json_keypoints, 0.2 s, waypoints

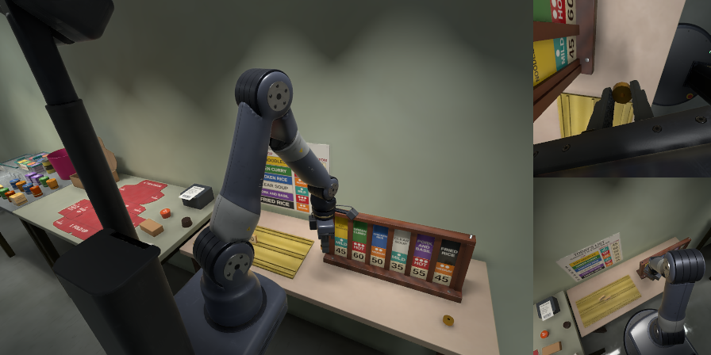R 369 -134 137, 1 -1 -100, -90 -43 0, 24. Base. Camera -293 -367 764, 75 48 -46, 49 -87 -11
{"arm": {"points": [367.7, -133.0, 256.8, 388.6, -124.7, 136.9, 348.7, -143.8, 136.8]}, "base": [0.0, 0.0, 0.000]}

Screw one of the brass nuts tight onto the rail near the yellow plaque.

{"arm": {"points": [399.5, -122.7, 345.5, 407.0, -116.4, 225.4, 393.4, -131.4, 225.5]}, "base": [0.2, 0.0, 0.001]}
